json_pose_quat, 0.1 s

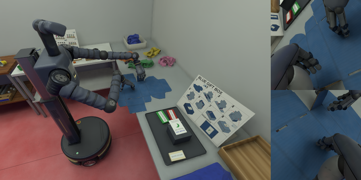R 512 14 24, -11 -3 -99, 97 22 -12, 96, tips 15 -12 123, 21 106 124, 4 105 126, -13 107 122, -28 104 102. L 667 98 60, 15 7 -99, -6 100 6, 42, tips 15 -3 124, 21 -61 126, 4 -59 126, -12 -61 122, -28 -60 109. Base. Camera 346 -945 867, 19 73 -66, 96 -27 -2
{"right": {"position": [0.512, 0.014, 0.024], "rotation": [0.036, -0.624, -0.779, 0.046], "gripper": 0.096, "thumb": [0.015, -0.012, 0.123], "index": [0.021, 0.106, 0.124], "middle": [0.004, 0.105, 0.126], "ring": [-0.013, 0.107, 0.122], "little": [-0.028, 0.104, 0.102]}, "left": {"position": [0.667, 0.098, 0.060], "rotation": [0.076, -0.030, 0.996, 0.032], "gripper": 0.042, "thumb": [0.015, -0.003, 0.124], "index": [0.021, -0.061, 0.126], "middle": [0.004, -0.059, 0.126], "ring": [-0.012, -0.061, 0.122], "little": [-0.028, -0.060, 0.109]}, "base": [0.000, 0.000, 0.000]}

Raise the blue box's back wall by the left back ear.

{"right": {"position": [0.510, 0.014, 0.012], "rotation": [0.050, -0.621, -0.780, 0.062], "thumb": [0.015, -0.011, 0.123], "middle": [0.006, 0.111, 0.126]}, "left": {"position": [0.673, 0.113, 0.061], "rotation": [0.027, -0.039, 0.999, 0.011], "gripper": 0.037, "thumb": [0.015, -0.002, 0.124], "index": [0.021, -0.054, 0.125], "middle": [0.004, -0.053, 0.125], "ring": [-0.012, -0.056, 0.122], "little": [-0.028, -0.055, 0.109]}}
